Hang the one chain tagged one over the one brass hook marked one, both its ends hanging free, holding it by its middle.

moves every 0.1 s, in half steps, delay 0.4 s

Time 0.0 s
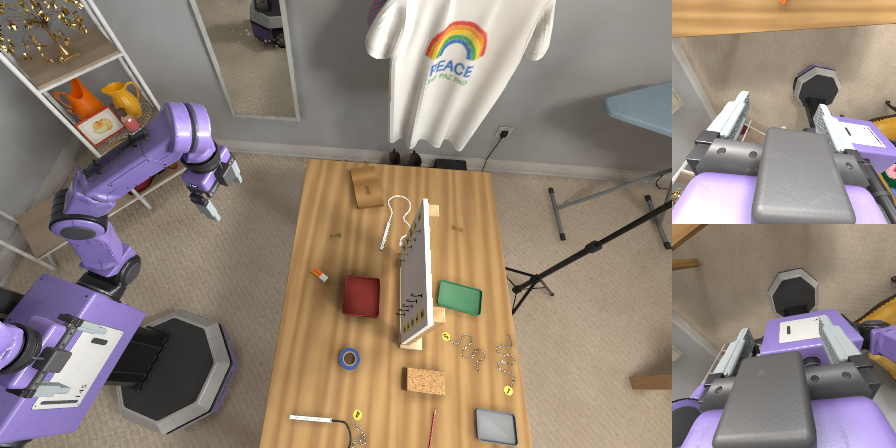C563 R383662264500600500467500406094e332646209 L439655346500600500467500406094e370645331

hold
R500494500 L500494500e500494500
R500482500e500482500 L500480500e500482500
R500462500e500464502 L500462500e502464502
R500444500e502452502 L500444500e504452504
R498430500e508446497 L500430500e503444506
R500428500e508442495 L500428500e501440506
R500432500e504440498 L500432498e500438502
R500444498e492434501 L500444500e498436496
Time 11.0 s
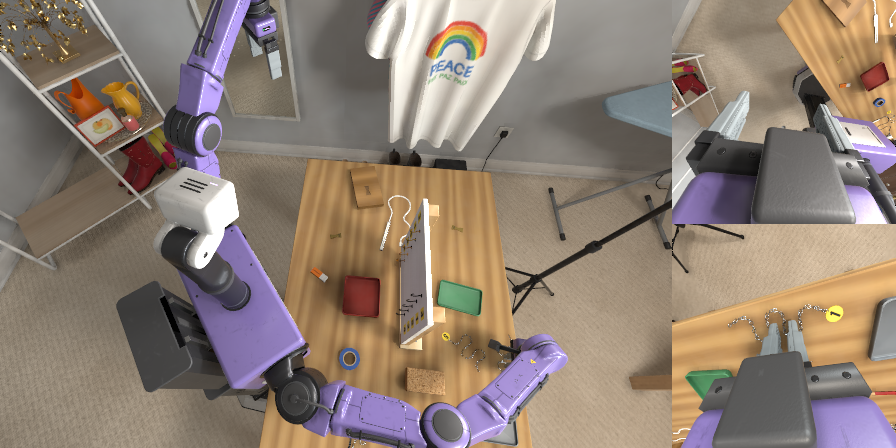C563 R630763267509600498482500402014e552689230 L457637435500600500554500416094e427628371

R500502500
hold
hold
R500502500500500500495
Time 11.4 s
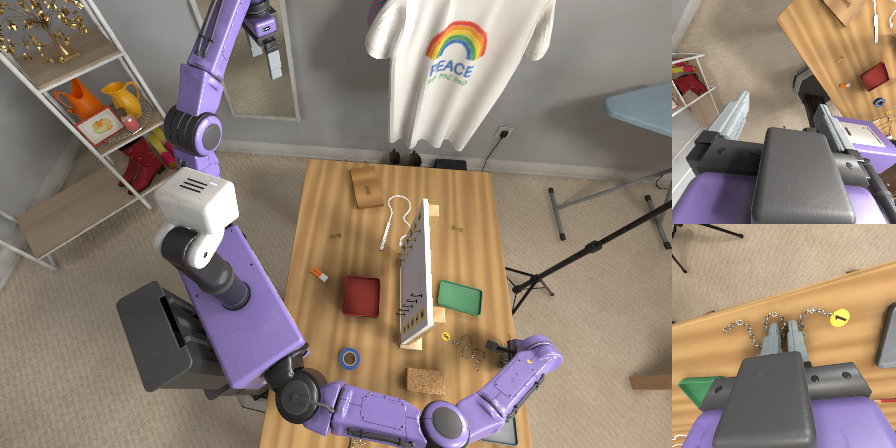C563 R629767267509600498482500402014e553691230 L457637435500600500554500416094e427628371

hold
R500502500500500500497
hold
hold
hold
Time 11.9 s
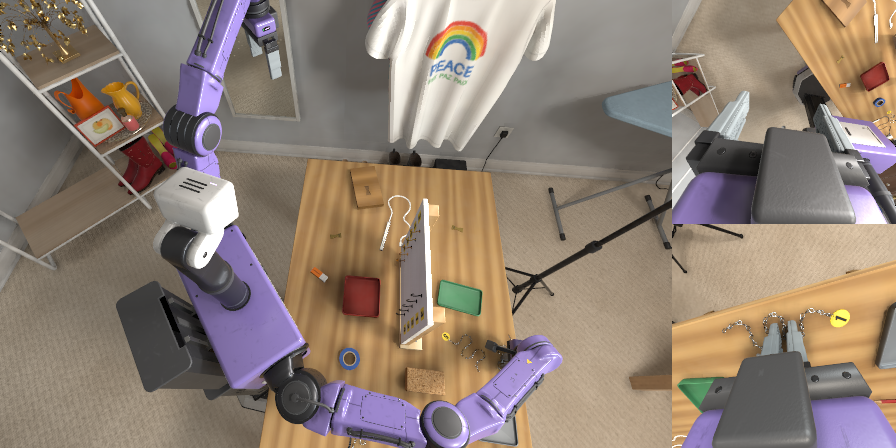C563 R629767267509600498482500402008e553691230 L457637435500600500554500416094e427628371

R500502502500500500497
hold
hold
R500502502500500500504
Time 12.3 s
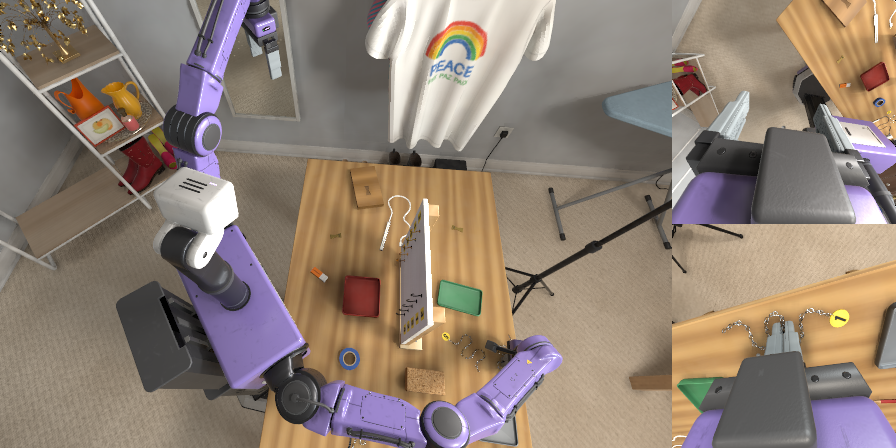C563 R629767267509600498482500402005e553691230 L457637435500600500554500416094e427628371

R500496502
R500486502
R500470500
R500452498
R498430496502502500500 L500500500
R498406496504502500500
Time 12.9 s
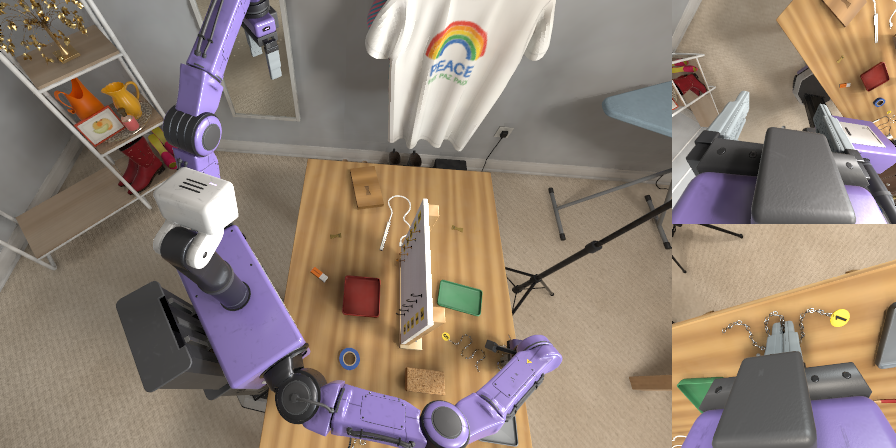C563 R629767267509600498482500402005e553690231 L457637435500600500554500416094e427628371

R492388495510506497500e482464459
R485374489518512494500
R477372484527520492500
R472376480535524489500 L498498498
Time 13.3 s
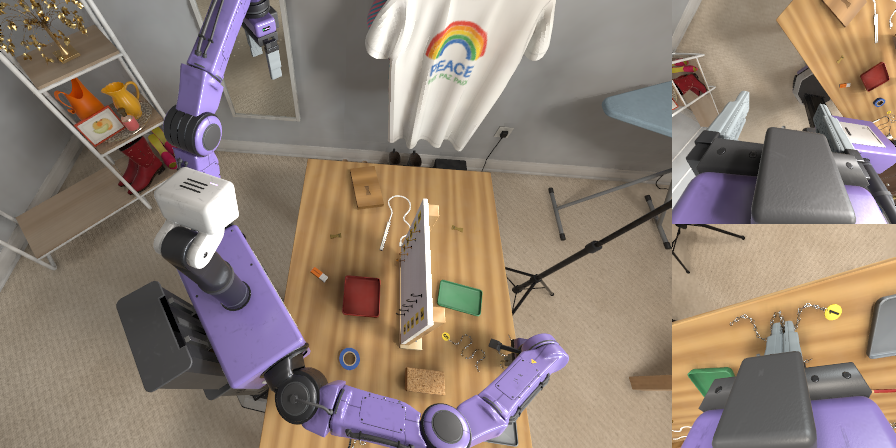C563 R629759267509600499481500402005e552688229 L457637435500600500554500416094e427628371

R468382479539526489500
R466384479541528488500
R460384477541528486500 L498500500
R448380474539528487500
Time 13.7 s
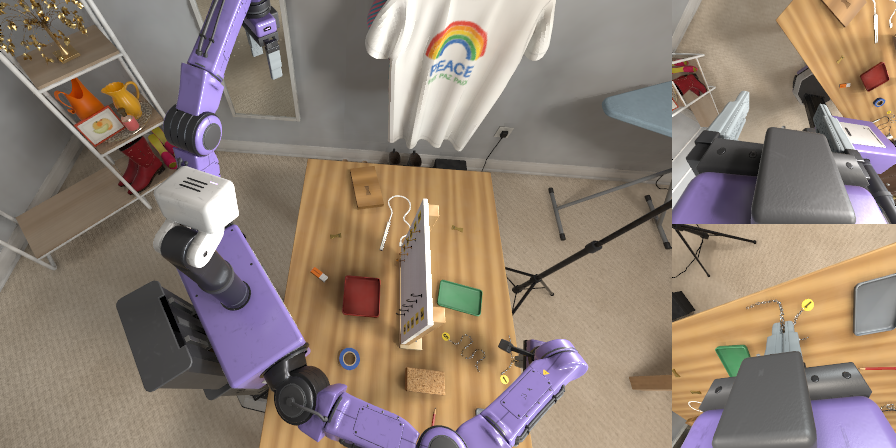C563 R627738265514599510473513405005e547682217 L458637435500600500554500416094e427627371

R433380472537526487500 L498500500
R419382469533524489500
R407390470527522492500
R397398471522520494500
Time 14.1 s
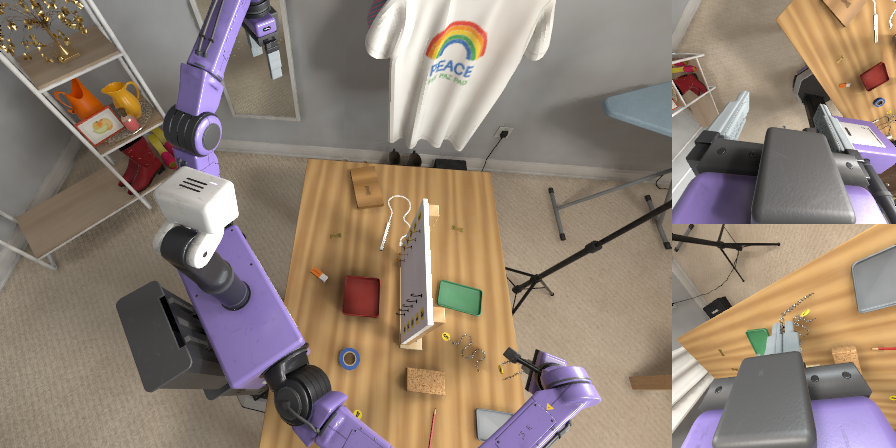C563 R622722262522594526463533413005e540683206 L457637435500600500554500416094e427627371

R389406471518518494500
R383412472514514497500
R377418470510512497500
R373424473506510499500
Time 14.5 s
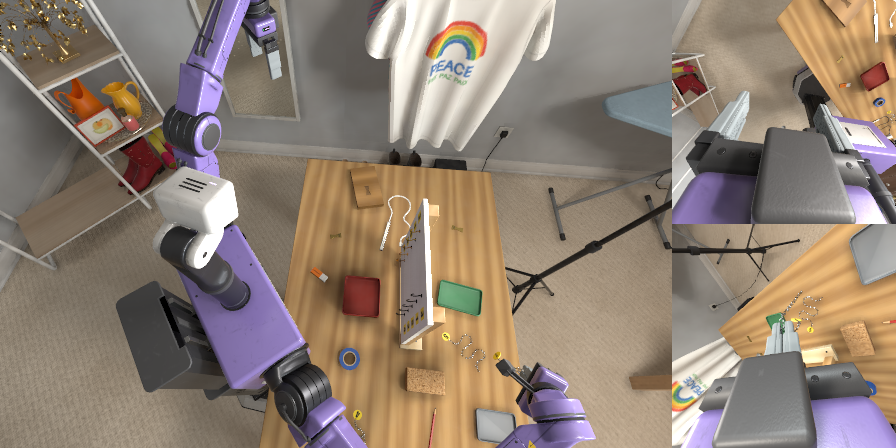C563 R608702257534586539454551427005e528692191 L457637435500600500554500416094e427627371

R371428473502510500500
R369432475502510500500
R376436477
R388444478502506502500
